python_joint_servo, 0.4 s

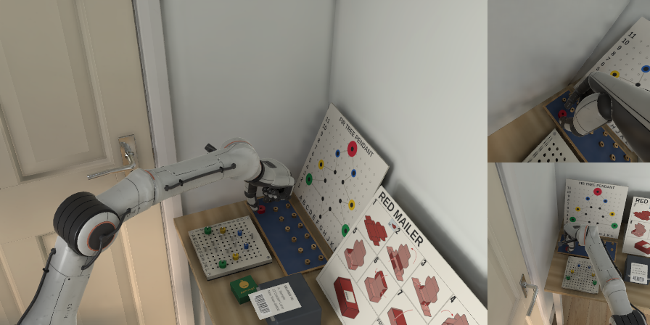R joints 8 25 80 -2 44 -14, 787 -51 48, 2 13 -99, 99 -15 0, 11, tips 21 44 176, 23 89 178, 8 62 105, -14 57 93, -30 55 85. Torso joints 278. Base. Camera -246 -789 1169, 63 48 -61, 60 -80 -2
arm.servo_j([0.144, 0.437, 1.395, -0.038, 0.771, -0.245])
arm.gripper.move(0.011)
arm.move_thumb(0.021, 0.044, 0.176)
arm.move_index(0.023, 0.089, 0.178)
arm.move_middle(0.008, 0.062, 0.105)
arm.move_ring(-0.014, 0.057, 0.093)
arm.move_little(-0.030, 0.055, 0.085)
torso.move(0.278)
base.move(0.000, 0.000, 0.000)

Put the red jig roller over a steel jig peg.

arm.servo_j([0.143, 0.438, 1.400, -0.035, 0.759, -0.241])
arm.move_thumb(0.021, 0.043, 0.176)
arm.move_index(0.023, 0.090, 0.178)
arm.move_middle(0.007, 0.062, 0.105)
arm.move_ring(-0.014, 0.056, 0.093)
